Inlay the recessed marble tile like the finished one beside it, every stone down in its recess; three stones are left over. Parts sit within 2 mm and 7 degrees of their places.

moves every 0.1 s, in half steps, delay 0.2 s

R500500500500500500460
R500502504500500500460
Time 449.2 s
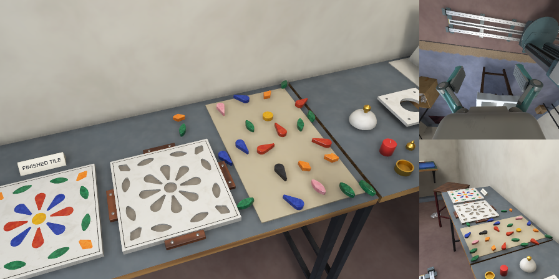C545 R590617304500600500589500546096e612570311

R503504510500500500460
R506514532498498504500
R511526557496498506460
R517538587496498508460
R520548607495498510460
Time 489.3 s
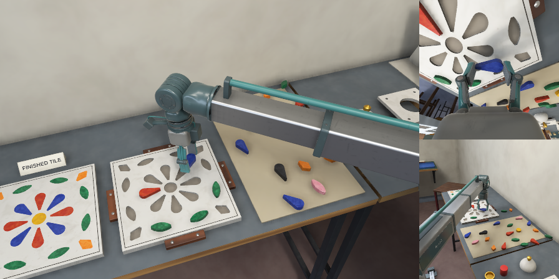C545 R480677412507600498535500594056e499621405

R488510495
R496506498498506500500
hold
R500500500
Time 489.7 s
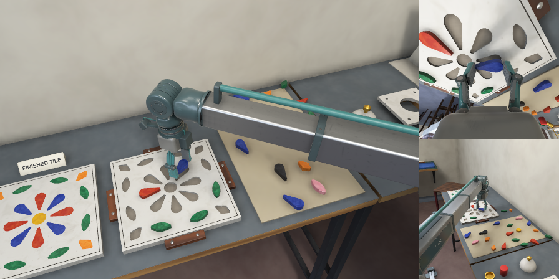C545 R476679411506600497546500589056e496623404

hold
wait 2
R500510500
R500518500502500502500
R500522500
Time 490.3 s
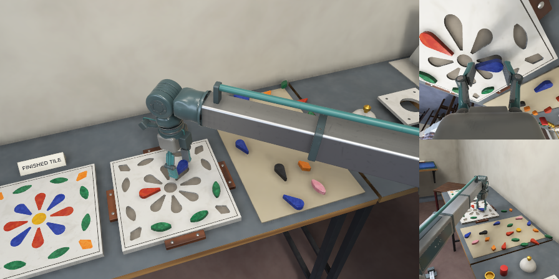C545 R476679411506600496546501589056e496623404

R500520500
R500516500
R500512500
hold
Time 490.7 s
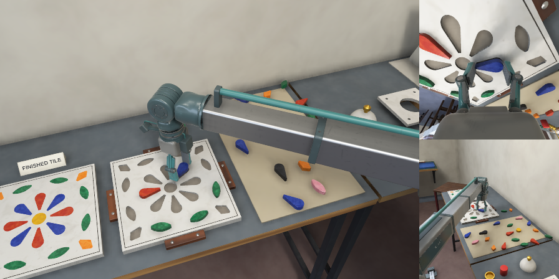C545 R476683411505600497546500589056e497627403

R500502500
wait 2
R500502500500500500510
R500502500500500500507
hold
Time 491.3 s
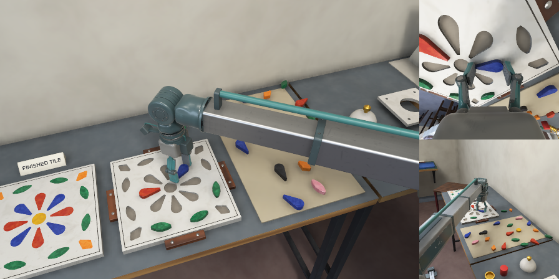C545 R476684411505600497546500589056e497627403

hold
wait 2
R500492500
R500480500
R504468502500502500500
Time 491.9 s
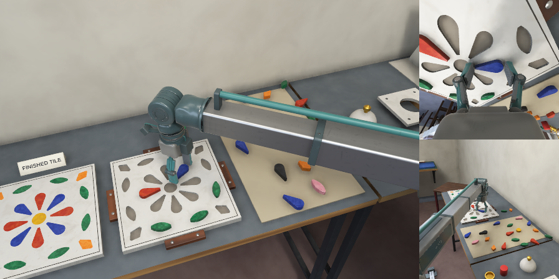C545 R476684411505600497546500589063e497627403

R510466507500504500500
R531470520500512502500
R560476537502522502500
R589484555502534502500
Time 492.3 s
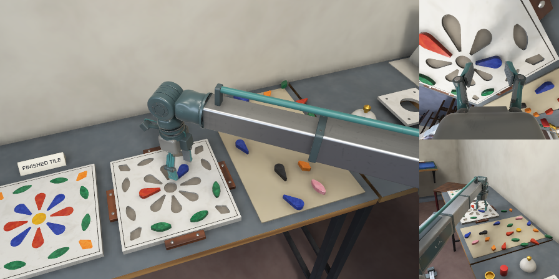C545 R477679411505600497548500588063e498623404

R614490569502542504500
R627498581502546504500
R633504584504548504500
R629508581504548502500
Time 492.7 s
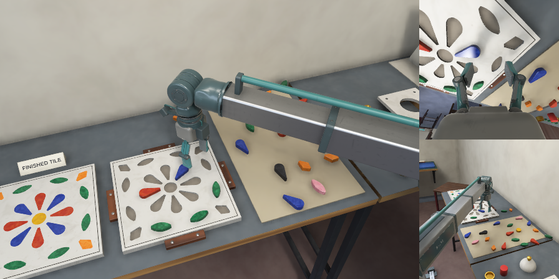C545 R492677421503600497564500577063e517621413

R617512573504544502500
R594512559504534502500
R562512538502524502500
R533508520
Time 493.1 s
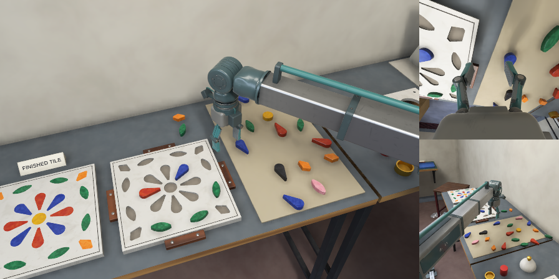C545 R514678435500600499583500556063e537622423

R512506507
R504502504
hold
hold
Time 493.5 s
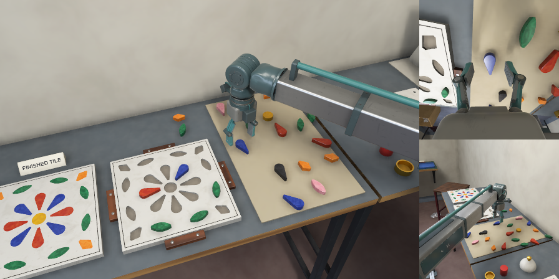C545 R520679438499600500587501550063e541623425

hold
R500508500500500498475
R500516500
R500524500
R500524500
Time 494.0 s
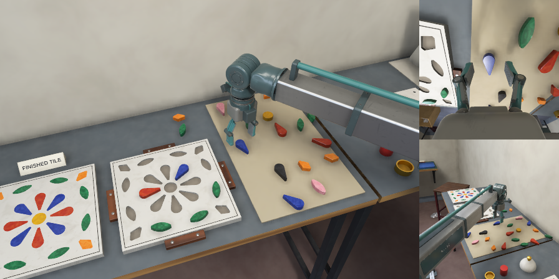C545 R520680438500600500587500550063e541624425

R500520500
R500516500
hold
hold
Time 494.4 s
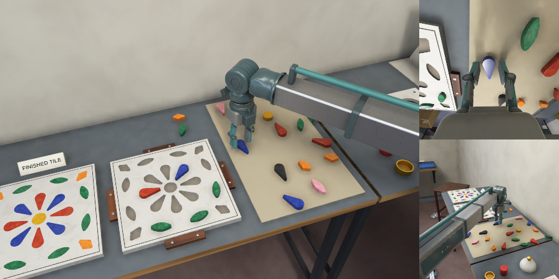C545 R520684438500600500587500550038e541627425

hold
hold
R500500500500500500478
hold
hold
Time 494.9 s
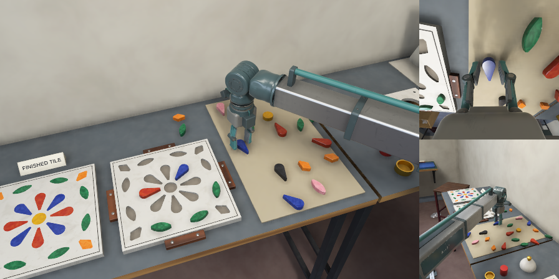C545 R520685438500600500587500550038e541628425

hold
hold
hold
R500492500
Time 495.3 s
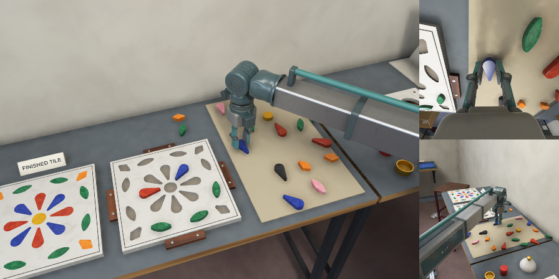C545 R520685438500600500587500550026e541628425

R500476500
R496462498
R490456495500498500500
R469462486500492500500
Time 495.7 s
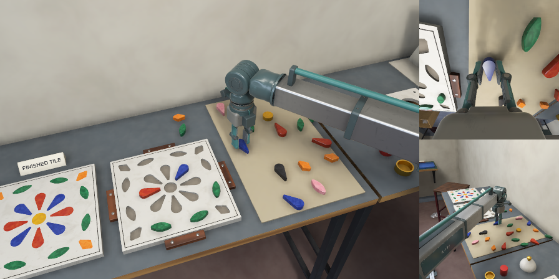C545 R520682438500600500587500550026e541625425

R442468471500484500500
R411476457500478500500
R387486445500472500500
R374494439500470500500
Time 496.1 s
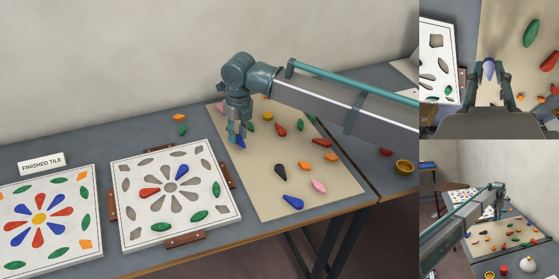C545 R514676435500600500584500555026e533620422

R370498436500468500500
R368500436500468502500
R368502436500468502500
R368506436500468502500
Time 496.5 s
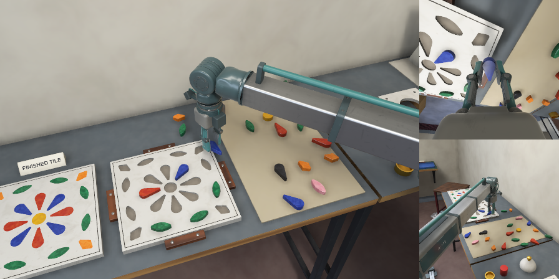C545 R490675424501600500571499570026e512619413

R368508436500468500500
R374510437500468500500
R384512443498470500500
R409514455498476502500
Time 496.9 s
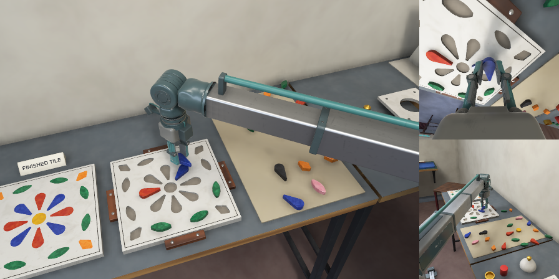C545 R470676414500600500558499581026e491620404

R440514469
R469512484500492502500
R488506493
hold
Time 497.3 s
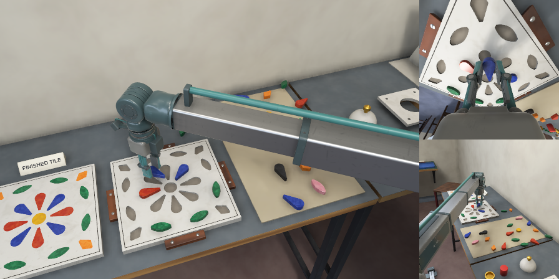C545 R455678407500600500547500588026e479622399

hold
hold
R500510502
R500518502500500498500
R500522502
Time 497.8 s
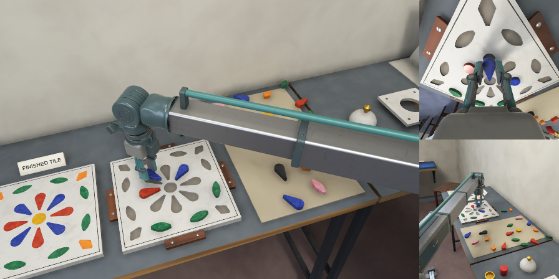C545 R454679406500600500546500589026e478623398

R498520500
R500516500
R500512500
R500508500
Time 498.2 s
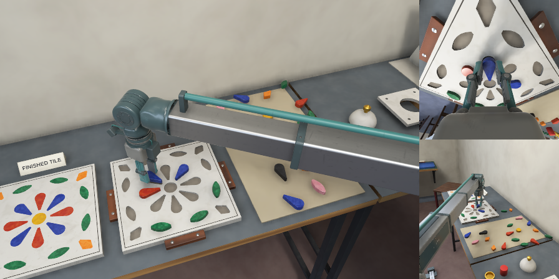C545 R454682406500600500546500589026e478626399

hold
hold
R500502500500500500512
hold
hold
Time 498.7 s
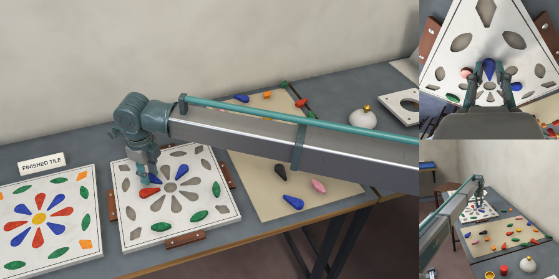C545 R454683406500600500546500589026e478627399

hold
hold
hold
R500496500
